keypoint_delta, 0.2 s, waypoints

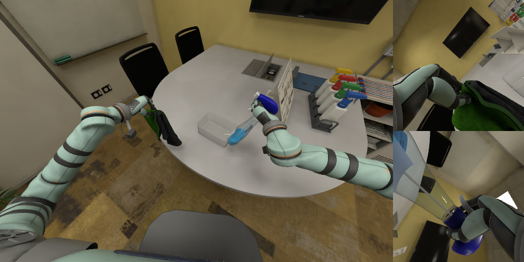R 254 329 387, 52 18 83, -76 -33 55, 23, tips 14 22 104, 18 60 104, 3 53 105. L -178 359 402, 29 82 50, -42 57 -71, 4, tips 16 -22 105, 18 -40 105, 3 -38 105. Base. Head 5 46. Camera 657, -1 78 63, 100 1 0

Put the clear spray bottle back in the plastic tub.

R499499499489495508512505492t501508498i500497500m500499500 L499500499503496503499502497t499469488i496519489m502509494 B525495462 E500500
